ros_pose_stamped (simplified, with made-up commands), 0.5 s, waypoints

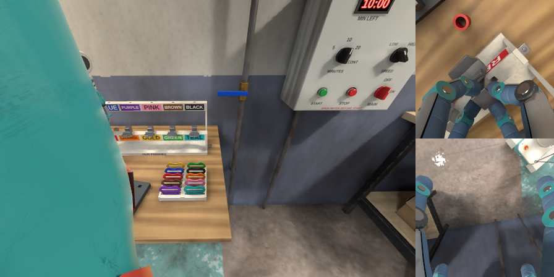R 537 -218 520, 0 0 -100, 0 100 0, 126, tips 0 -73 123, 72 0 123, 0 72 123, -72 0 123. L 92 739 160, 0 1 -100, -82 57 1, 13, tips 0 13 122, 13 0 122, 0 -14 122, -14 0 122. Base. Head 55 35. Camera 127 72 455, 47 67 -57, 82 -57 0
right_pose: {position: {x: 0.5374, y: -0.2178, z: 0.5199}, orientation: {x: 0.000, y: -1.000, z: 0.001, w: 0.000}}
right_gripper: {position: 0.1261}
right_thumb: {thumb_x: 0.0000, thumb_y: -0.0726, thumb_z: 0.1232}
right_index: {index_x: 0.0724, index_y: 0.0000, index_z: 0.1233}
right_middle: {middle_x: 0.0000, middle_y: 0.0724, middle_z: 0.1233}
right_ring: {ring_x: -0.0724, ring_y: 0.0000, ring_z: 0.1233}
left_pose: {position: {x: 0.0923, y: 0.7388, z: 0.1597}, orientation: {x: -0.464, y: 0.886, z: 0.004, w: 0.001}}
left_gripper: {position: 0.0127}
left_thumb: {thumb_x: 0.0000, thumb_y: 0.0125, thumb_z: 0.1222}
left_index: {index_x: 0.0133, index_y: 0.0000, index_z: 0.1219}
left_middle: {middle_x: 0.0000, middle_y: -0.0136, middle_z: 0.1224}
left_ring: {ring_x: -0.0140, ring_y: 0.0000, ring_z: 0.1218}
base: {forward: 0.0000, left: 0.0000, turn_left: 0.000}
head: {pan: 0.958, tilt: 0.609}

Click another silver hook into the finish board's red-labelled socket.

right_pose: {position: {x: 0.5373, y: -0.2181, z: 0.5198}, orientation: {x: 0.000, y: -1.000, z: 0.001, w: 0.000}}
right_thumb: {thumb_x: 0.0000, thumb_y: -0.0725, thumb_z: 0.1232}
right_middle: {middle_x: 0.0000, middle_y: 0.0723, middle_z: 0.1233}
left_pose: {position: {x: 0.0981, y: 0.7538, z: 0.1580}, orientation: {x: -0.465, y: 0.885, z: 0.008, w: 0.002}}
left_gripper: {position: 0.0003}
left_thumb: {thumb_x: 0.0000, thumb_y: -0.0203, thumb_z: 0.0944}
left_index: {index_x: -0.0271, index_y: -0.0005, index_z: 0.0801}
left_middle: {middle_x: 0.0000, middle_y: 0.0289, middle_z: 0.0778}
left_ring: {ring_x: 0.0264, ring_y: -0.0005, ring_z: 0.0809}
base: {forward: -0.0002, left: 0.0000, turn_left: 0.000}
